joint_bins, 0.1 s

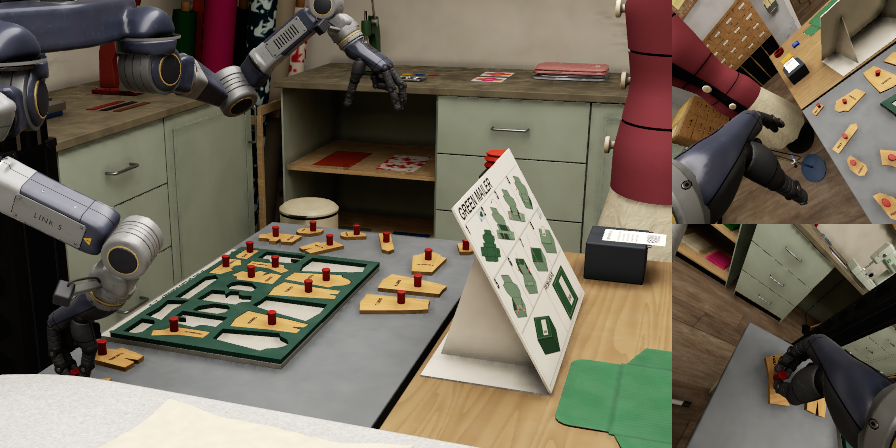R joints 69 84 -116 83 103 -97 -156, 310 -396 26, 0 0 -100, -98 18 0, 7, tips 15 36 124, 24 59 126, 6 57 125, -10 41 63, -21 39 57. L joints 80 76 -47 84 72 -93 -8, 458 501 289, 0 0 -100, -100 0 0, 96, tips 15 12 123, 23 -106 124, 6 -106 125, -10 -40 66, -21 -39 60. Torso joints 547. Base. Camera 1099 -1389 612, -35 89 -29, 93 36 -1

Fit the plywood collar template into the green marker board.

130 130 131 132 135 128 140 10 128 128 128 128 128 128 128 128 128 128 128 128 128 128 128 128 127 128 128 128 128 128 255 128 128 128 128 128 128 128 128 128 128 128 128 128 128 128 129 128 128 128
